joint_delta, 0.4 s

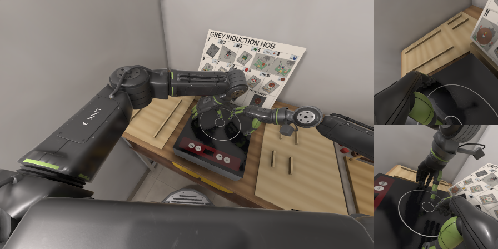R joints 55 77 -70 117 105 -32 -18, 418 -211 105, 1 35 -94, 70 67 25, 75, tips 15 1 124, 21 91 125, 4 92 125, -12 93 122, -28 93 108. L joints 88 -8 -95 73 75 -105 154, 469 -80 106, 2 -22 -98, -28 -94 21, 96, tips 15 12 123, 21 -104 125, 3 -106 125, -12 -107 122, -28 -104 102. Torso joints 449. Base. Head 3 55. Camera 95 0 558, 57 3 -82, 5 -100 0

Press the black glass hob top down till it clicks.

R486491496487504511482500t500501500i500500500m500500500r500500500l500500500 L487496490492488511499500t500500500i500498499m501499500r500500500l500500500 B500500500
